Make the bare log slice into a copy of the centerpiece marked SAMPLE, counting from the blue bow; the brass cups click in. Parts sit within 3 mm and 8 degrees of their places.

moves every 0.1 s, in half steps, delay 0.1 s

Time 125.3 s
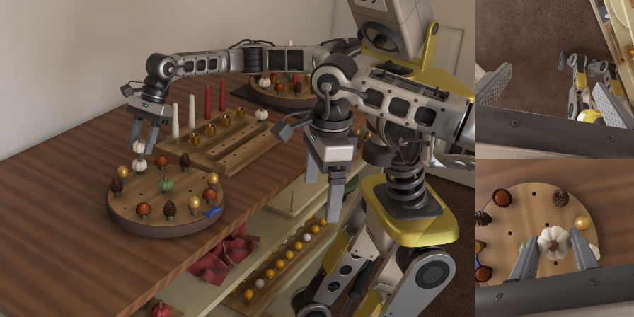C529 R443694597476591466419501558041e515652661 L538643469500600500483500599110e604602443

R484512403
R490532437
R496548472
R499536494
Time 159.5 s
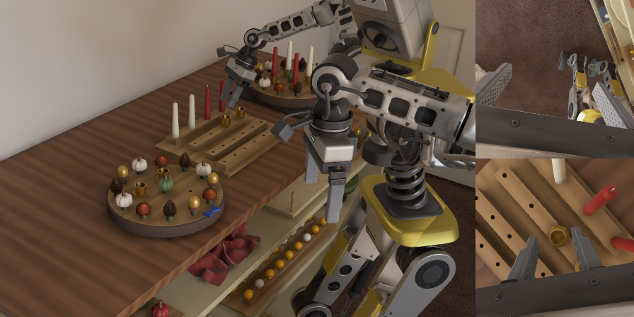C529 R498703699461591482458500591044e582622692 L538643469500600500483500599110e604602443

R500548500
R500548500500502500500
R500544500
R500536500
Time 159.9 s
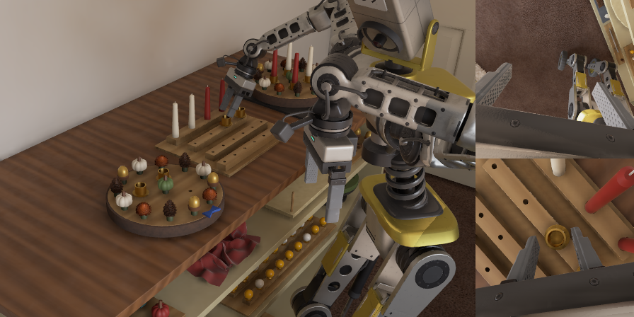C529 R498713699461591482458500591044e578625692 L538643469500600500483500599110e604602443

R500524500
R500512500
hold
hold
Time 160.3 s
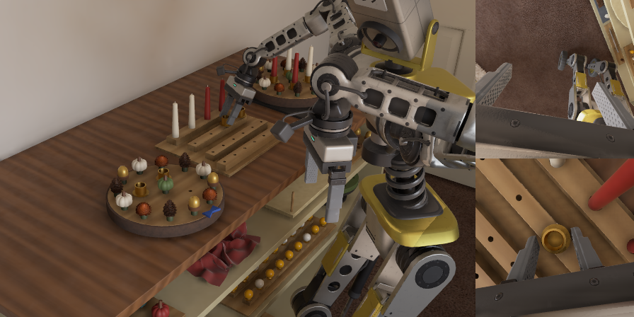C529 R498718699461591483459500591044e576627693 L538643469500600500483500599110e604602443

R500500500500500500460
R500500500500500500460
R500500500500500500470
hold
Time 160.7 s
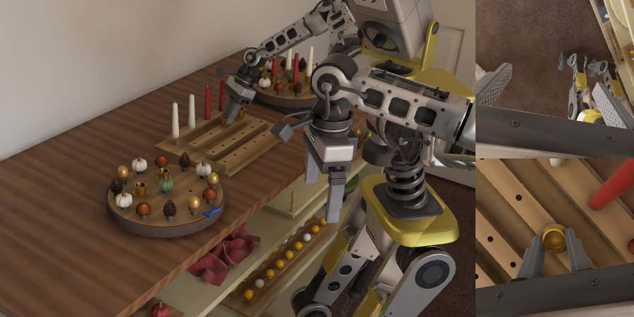C529 R498718699461591483459500591028e576627693 L538643469500600500483500599110e604602443

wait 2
R499472498e515494498
R496446489e526486497
R489446456e519482496
R482462423
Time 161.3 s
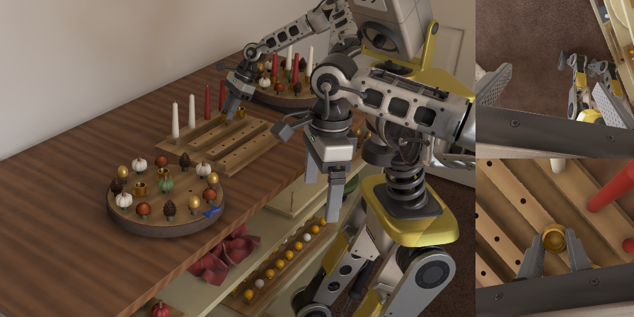C529 R498713698461591483459500591028e579625692 L538643470500600500483500599110e604602443

R479474406
R479478402
R478480400
R476480401
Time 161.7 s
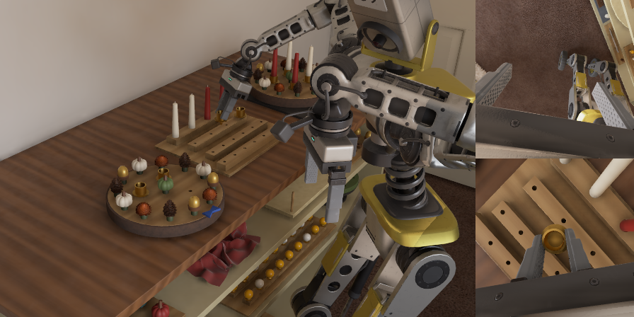C529 R494706679461591483458499591028e578621692 L538643469500600500483500599110e604602443

R476482401
R476482401
R476480401
R477480403
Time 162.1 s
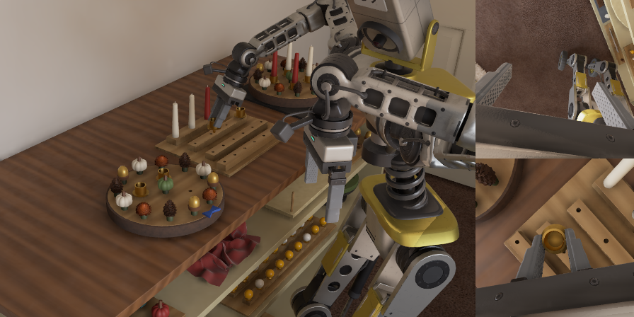C529 R489702657462591483458499591028e571624692 L538643469500600500483500599110e604602443

R477482403
R478482400
R478484400500498500500
R476488401
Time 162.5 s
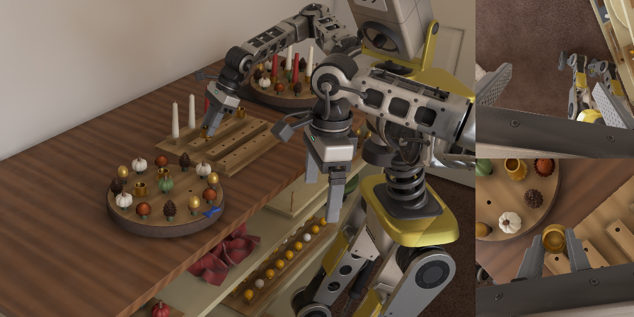C529 R484697632462591483458500591028e554639690 L538643469500600500483500599110e604602443

R476492401e408554460
R476498401e411552452
R477510403e416552444
R481524410e427550440
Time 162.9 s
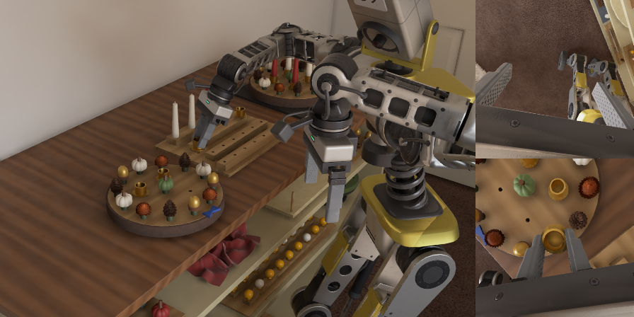C529 R479696613462591483458499591028e539648683 L538643469500600500483500599110e604602443

R485536433e450538452
R492542458
R496528481
hold
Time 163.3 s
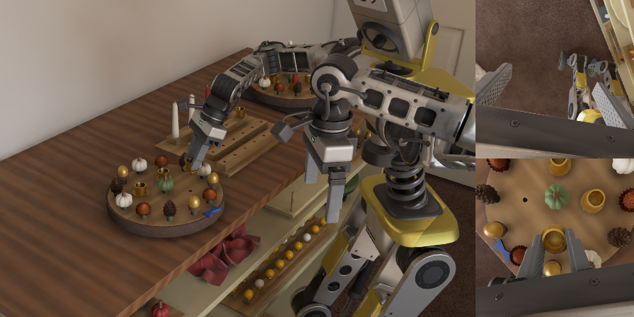C529 R476704597462591483458499591028e527658672 L538643469500600500483500599110e604602443

hold
hold
R500518500
R500534500
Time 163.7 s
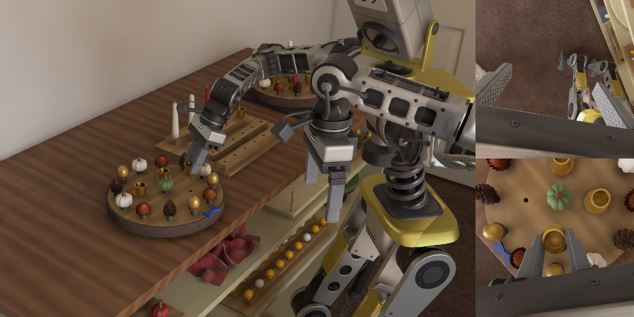C529 R476705597462591483458500591028e527658672 L538643469500600500483500599110e604602443

R500538500
R498534501
R501526502
R500518500
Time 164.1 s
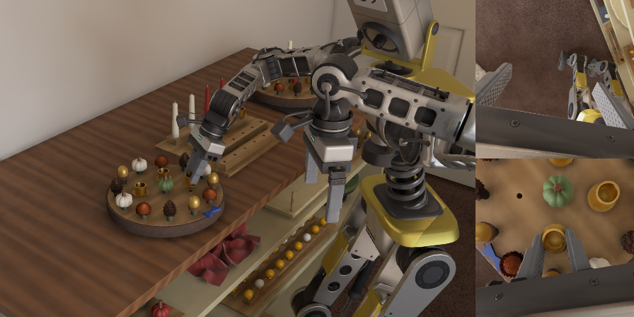C529 R476713597462591483458500591028e528661671 L538643469500600500483500599110e604602443

R500512500
R500510500
hold
hold
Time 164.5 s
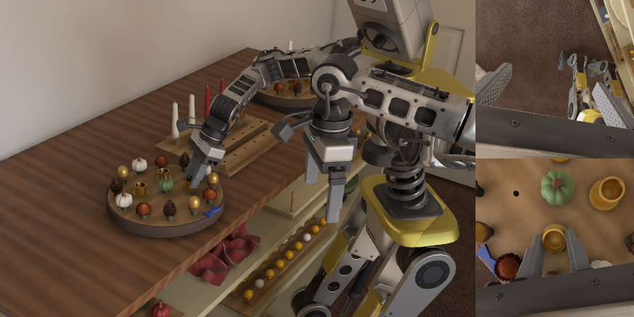C529 R476715597462591483458500591028e529662671 L538643469500600500483500599110e604602443

hold
R500508500
R500518500
R500522500
R501524502500500500500
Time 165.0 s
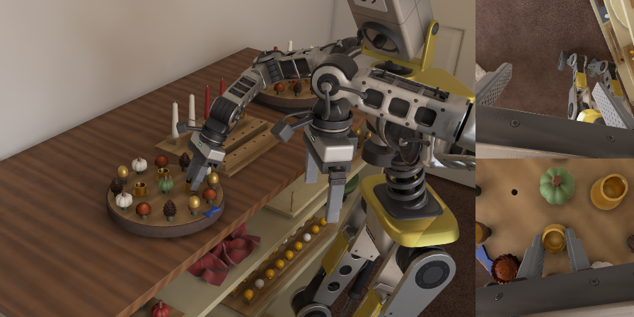C529 R476717597462591482458500591028e529662671 L538643469500600500483500599110e604602443

R501528502
R501528502
R501518502
R501508502
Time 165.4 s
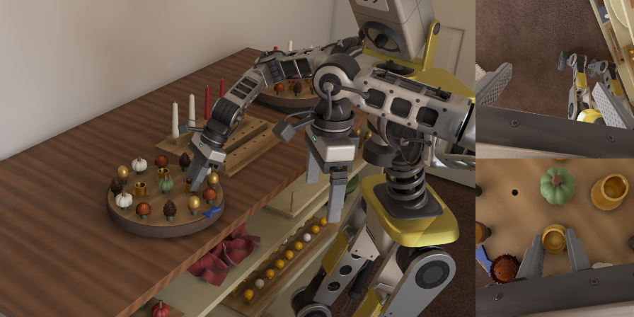C529 R476717597460590481457500590028e530663671 L539643469500600500483500599110e604602443

R501500502
R501496502
R501494502
hold
